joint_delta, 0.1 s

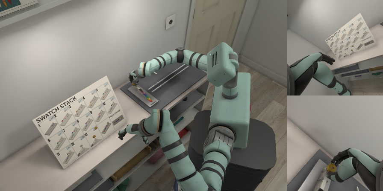R joints 78 46 -52 98 90 -135 142, 602 -178 73, 0 0 -100, 79 -61 0, 25, tips 11 21 105, 20 59 105, 6 58 104. L joints 26 107 29 114 137 -109 73, 420 357 329, 0 0 -100, -100 0 0, 81, tips 13 10 103, 18 -89 104, 3 -90 105. Torso joints 166. Base. Camera 235 859 1184, 19 -64 -75, -96 -29 0

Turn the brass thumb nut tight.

R461517541532428592329507t502496499i500502500m500503500 L500500500500501500501500 B500500500
